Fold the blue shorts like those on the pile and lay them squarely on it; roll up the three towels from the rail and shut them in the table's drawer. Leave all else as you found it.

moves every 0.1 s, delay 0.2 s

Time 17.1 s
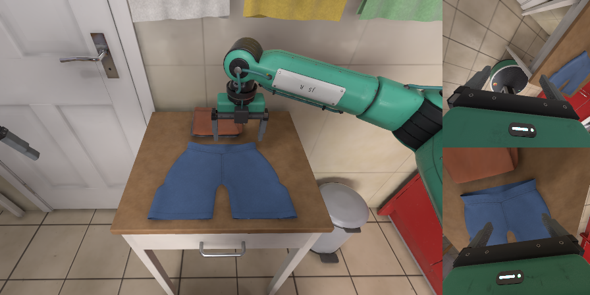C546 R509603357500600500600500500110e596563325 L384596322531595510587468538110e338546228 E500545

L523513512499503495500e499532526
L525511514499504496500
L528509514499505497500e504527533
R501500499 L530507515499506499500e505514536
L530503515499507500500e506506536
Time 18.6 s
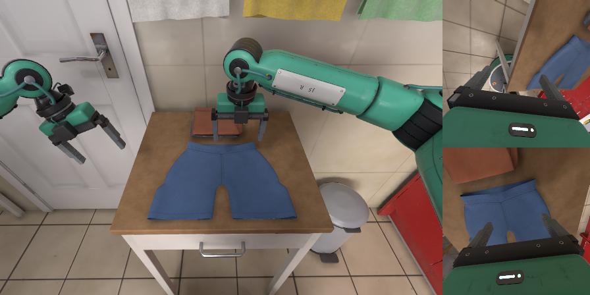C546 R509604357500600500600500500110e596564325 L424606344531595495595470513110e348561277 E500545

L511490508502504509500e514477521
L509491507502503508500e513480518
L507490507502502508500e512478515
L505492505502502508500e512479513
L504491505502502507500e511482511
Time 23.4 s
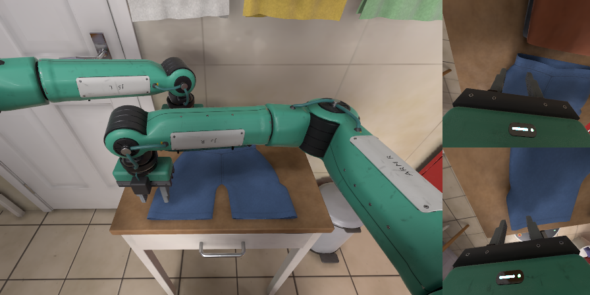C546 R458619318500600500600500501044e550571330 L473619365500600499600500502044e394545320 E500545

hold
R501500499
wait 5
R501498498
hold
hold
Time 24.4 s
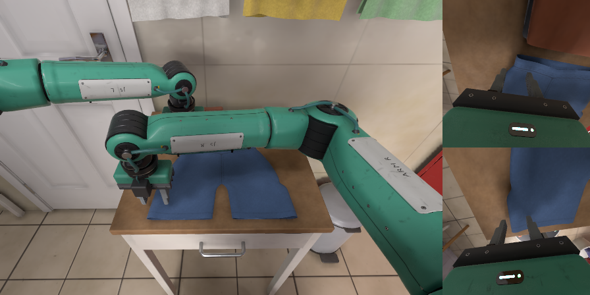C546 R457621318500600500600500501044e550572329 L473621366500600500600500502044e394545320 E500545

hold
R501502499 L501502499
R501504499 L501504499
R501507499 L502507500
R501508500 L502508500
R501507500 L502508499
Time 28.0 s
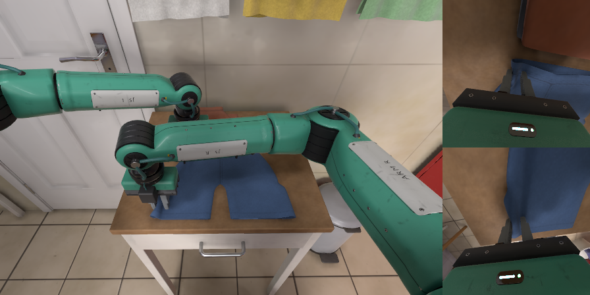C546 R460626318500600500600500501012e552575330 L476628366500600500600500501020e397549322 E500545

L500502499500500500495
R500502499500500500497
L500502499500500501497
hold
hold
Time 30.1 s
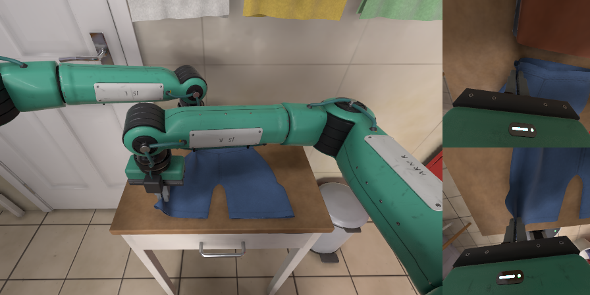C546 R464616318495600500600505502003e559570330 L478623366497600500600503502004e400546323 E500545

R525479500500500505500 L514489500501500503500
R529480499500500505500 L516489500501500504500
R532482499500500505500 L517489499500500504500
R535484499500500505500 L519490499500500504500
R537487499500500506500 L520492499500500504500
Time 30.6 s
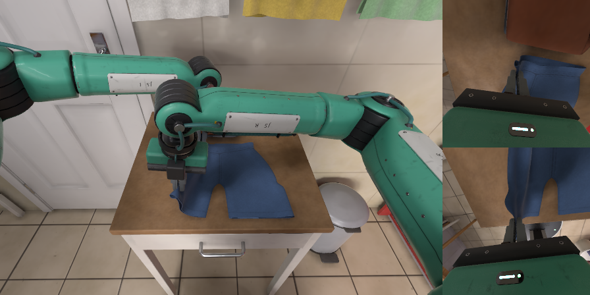C546 R475605318486599500599514502003e574567330 L484617366491600501600509502004e407542325 E500545

R539489499500500506500 L521493500500500505500
R540493499499500506500 L521495500500500505500
R541496499499500506500 L522496499501500505500
R540500499500500507500 L521498499501500505500
R540503499500500507500 L521500500500500505500
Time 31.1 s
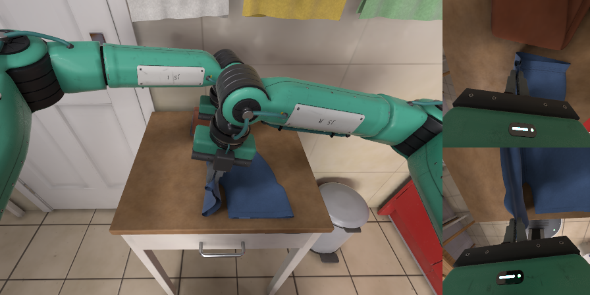C546 R497599318475597499597525501003e603570321 L496613366482598500598518502004e423540328 E500545

R538506499500500507500 L519502500500500505500
R536509499500500506500 L518504500501500505500e531501501
R532512498500500506500 L516505500501500505500
R529514498499500507500 L515506500501501505500
R525516499499499507500 L512507500500501505500
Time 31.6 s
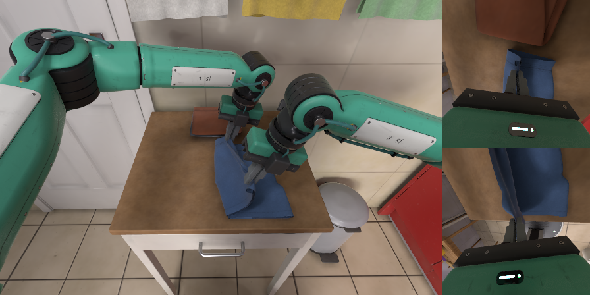C546 R515601319464593500593536501003e623575307 L505614366474597500597526502004e436540329 E500545

R521518499500499506500 L510508501500500505500
R517518498500500505500 L507509501501500504500
R514519498500500505500 L506509501501500504500
R511518498499500506500 L503508501501500504500
R508518498499500506500 L502508501501501504500
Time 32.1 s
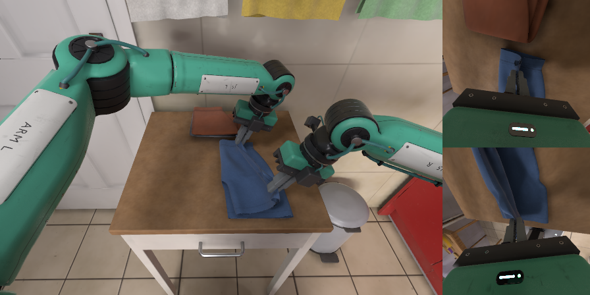C546 R528610319453588499588547502003e639581289 L512618366466594499594534502004e448543329 E500545

R505517498499500505500 L500508501501501504500
R503516498499500504500 L499507501501500504500
R502514498499500503500 L498506501501500503500
R501511498500500502500 L498505501501501502500
R499507497 L498503501
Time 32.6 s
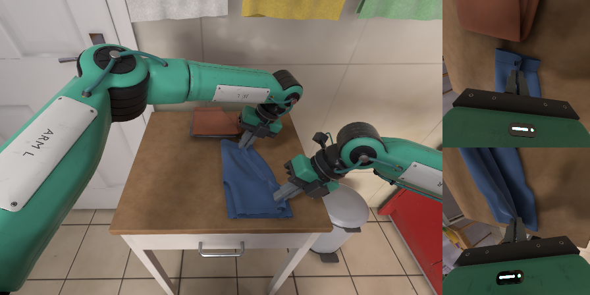C546 R532620319444583499583556501003e646585277 L515623366459591499591541502004e455547328 E500545

hold
R499500498499499500500
hold
R499500498499500500500
hold
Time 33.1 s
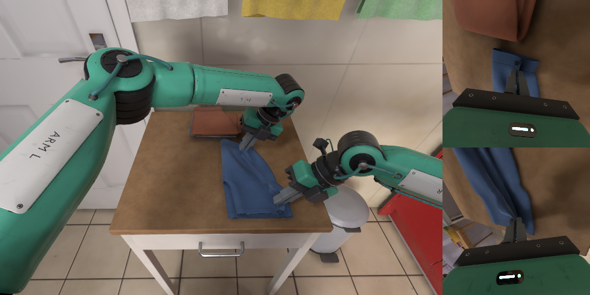C546 R533622319442582499581558502003e646586276 L515624366459591500591541501004e456547328 E500545

hold
R497496498 L495498501500500501500
R493492498499499501500 L494496501
R488486497499499502500 L493493501501500501500
R483480497499500503500 L491490500
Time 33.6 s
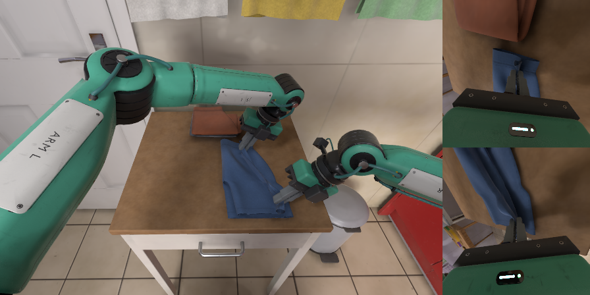C546 R532621319442581500581558502003e646586276 L515624366458591499591542502004e456547328 E500545

R479474498499500504500 L490488499501501502500
R477471498500500504500 L490487499
R478473498500500505500 L491488499500500502500
R481476499500500506500e493498512 L491490499500500502500
R486483499500500506500e497498506 L494493499500500502500
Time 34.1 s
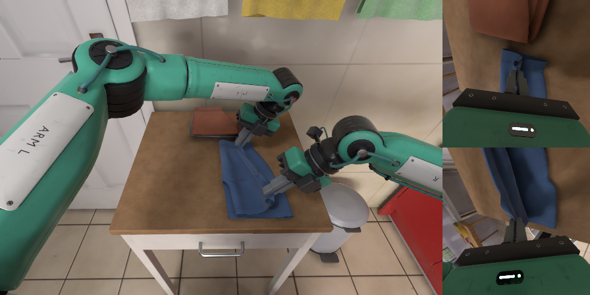C546 R523610319437578499578563501003e642586282 L511619366456590500590544501004e454544328 E500545

R490489499500500506500 L496495499500500503500
R495495498500500506500 L498497499500500503500
R500500499500500506500 L499499499500500504500
R502505499500500506500 L500501499500500504500
R504509499500500506500 L501503499500500504500
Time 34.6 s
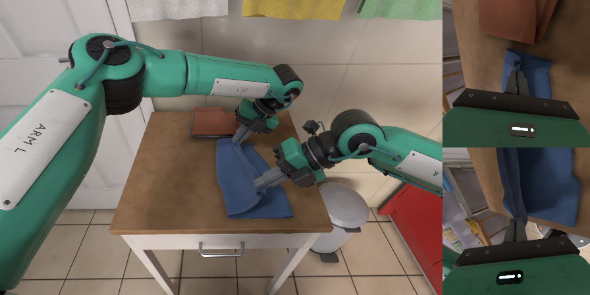C546 R518604319428570499570572501003e642586284 L509616366451587500587549502004e455542327 E500545

R507512498500500505500 L502505499500500504500
R509516498500500505500 L503506499500500504500
R512520499500500506500 L504508499501500504500
R514523499500500506500 L504509499501501504500
R515523499500500504500 L504509500500501503500
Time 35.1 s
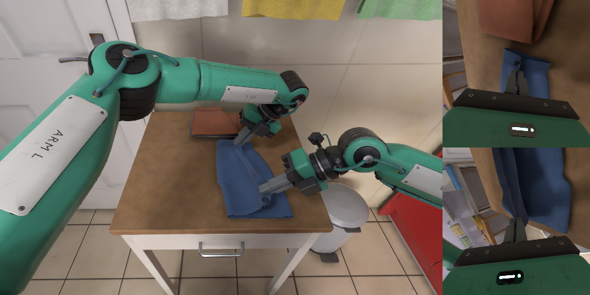C546 R523612318421562499562579501003e646589273 L511620366445584499584555502004e461545327 E500545

R513521499500500503500 L504508500500500503500
R510515498 L502505500
R506510498499499501500 L501503500
R503504498 L499501500
R500501498500500500500
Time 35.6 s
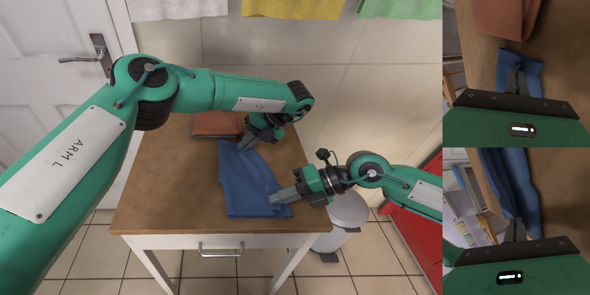C546 R529622319418557499557582501003e650590265 L513624366442581499581558501004e466549326 E500545

R499499498500500500500
hold
hold
R499499499500500500500 L499499499500500500500
hold
hold
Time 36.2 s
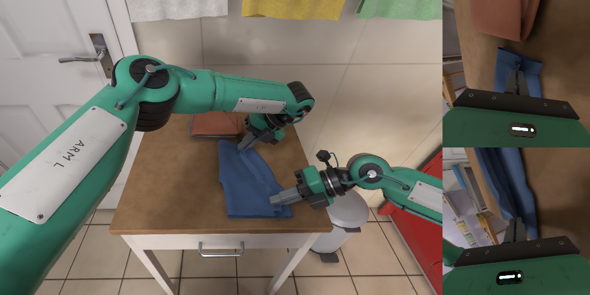C546 R529622319418557499557582501003e650590264 L514624366442581499581558501004e466549326 E500545

hold
R499499499 L499499499
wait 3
R499499499500500500527 L498499499500500500526
R499499498 L498499500
R499498498 L498498501
L498499501501501501500
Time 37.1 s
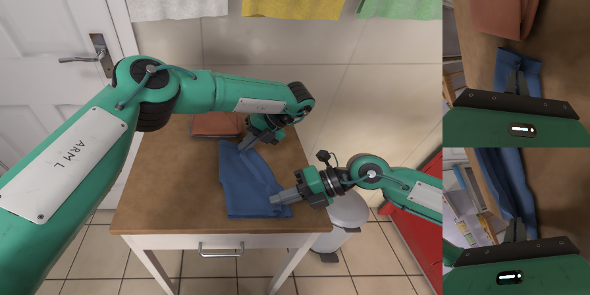C546 R529622319418557499557582501011e650590264 L514624365442581499581558502013e466550326 E500545

R500502498500499499500
R500501498 L500499499
L500498498
R500499499 L500497498
R500497499 L501496498
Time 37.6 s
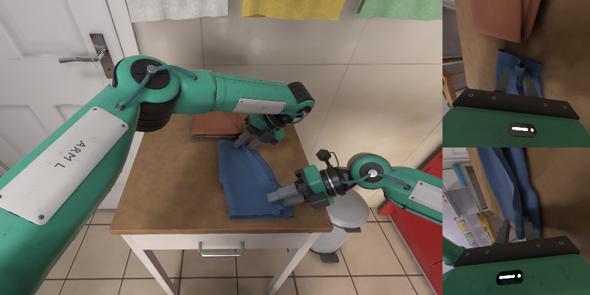C546 R529621319417556499556583502029e650590264 L513624366441581500581559501030e467549326 E500545

R504494499500500498500 L504493499500500499500
R509490499500500496500 L508490499500500497500
R517487499500500495500 L512487499500500496500
R523485499500500495500 L515484499500500496500
R525484500500500493500 L513480498500500494500
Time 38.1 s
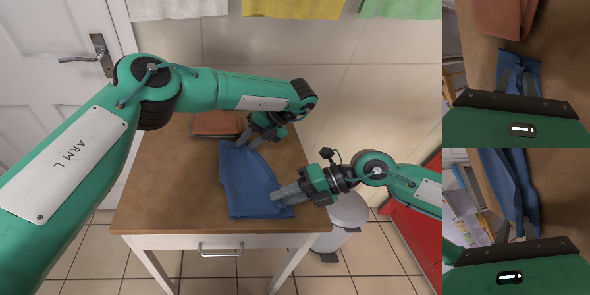C546 R531619318419558498558581501030e651588264 L515621366442582500582558501030e467548325 E500545

R520484500500500491500 L506480498500500492500
R515484500500500489500 L499480498500500490500
R513484501500500487500 L496479497500500489500
R511484501500500486500 L493477495500500488500
R509484501500500486500 L491477494500500489500
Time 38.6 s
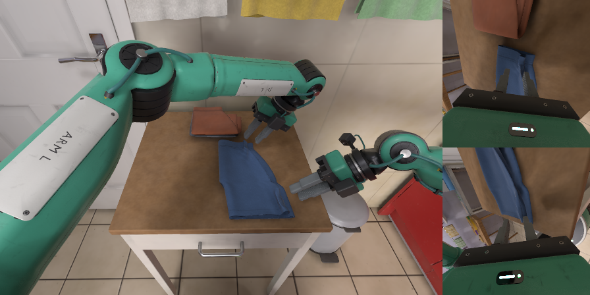C546 R543611319429571499571571501030e654579261 L520611365455589500589545501030e461541326 E500545

R507485502500500487500 L489478494500500490500
R504487502500500490500 L489482494500500491500
R502491501500500493500 L490486495500500493500
R501494500500500495500 L493490496500500496500
R500496500 L496494497500500498500
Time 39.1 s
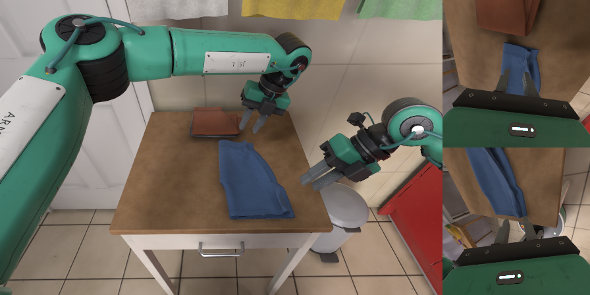C546 R548604320446584499584554501030e652577269 L516601363472596500596528501030e445534327 E500545

hold
hold
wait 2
L498499499
R497500499 L497499500
hold
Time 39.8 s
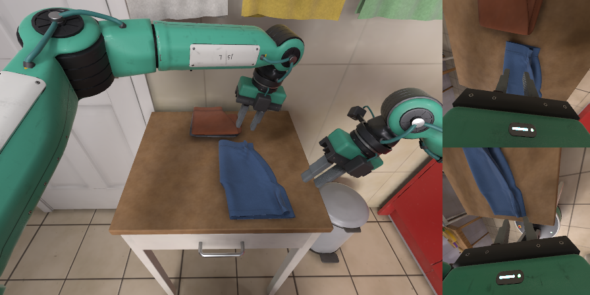C546 R548602321449586499586551501030e651577270 L515599363474597500597526501030e443534327 E500545

hold
hold
L499499498500498500526
L499500497500496499500
L499500496501493499500
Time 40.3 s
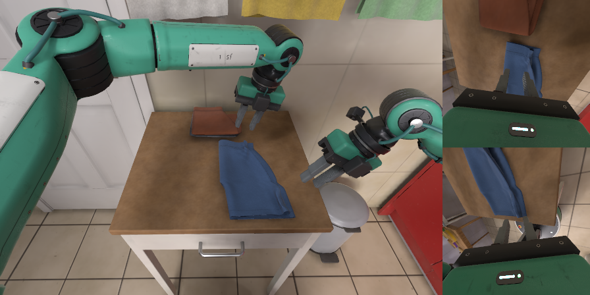C546 R547603321449586499586551501030e651577271 L514599363474597500597526502036e442534327 E500545

L499500495502491498500
L499499494502487498500
L499500492502484497500
L500501491503482497500
L500502491503482497500
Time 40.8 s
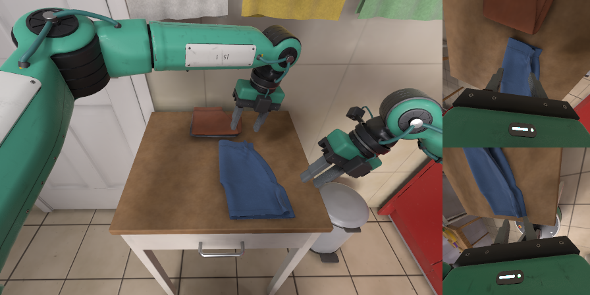C546 R547603321449586499586551501030e651577271 L514599361477597498595523519056e441534327 E500545

L499503491502482497500
L499503492502482497500e494499500
L499504492503482497500e495499500
L500504491503482497500e494500500
L499505491502482497500e493501500
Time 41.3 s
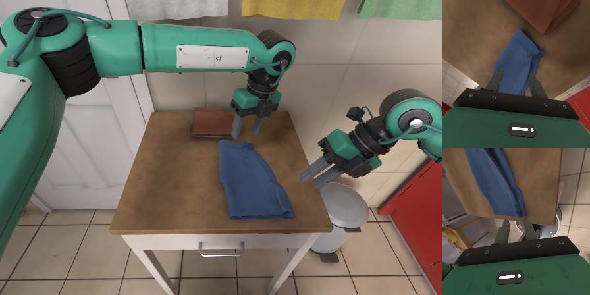C546 R547603321449586499586551501030e651577271 L515601356483598496583516553056e437533327 E500545

L499505491502482496500
L499506491503482497500
L500506491503482497500
L500506491502483497500
L499507491502482497500
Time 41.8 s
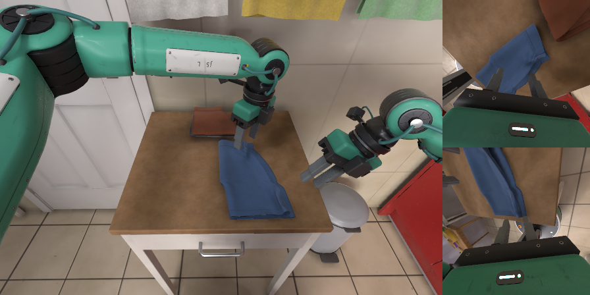C546 R548603321449586499586551501030e651577271 L515605352490599496562509578056e433533327 E500545

L499508491503482497500
L499508490503482497500
L499507491503482497500
L499508491502482496500
L499508491502483497500
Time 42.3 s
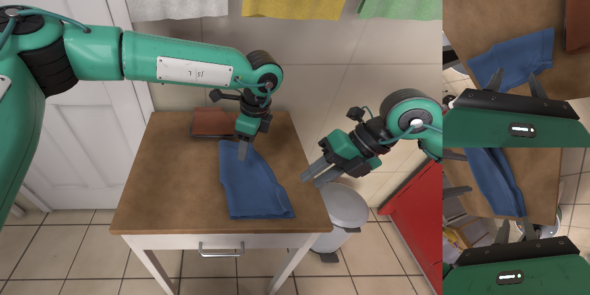C546 R548603321449586499586551501030e651577271 L515608348495600498537504593056e429533327 E500545

L499510490502485498500
L499512489501487499500
L499515489500488499500
L499516491500489499500
R499499499 L499515493501491500500e503503501
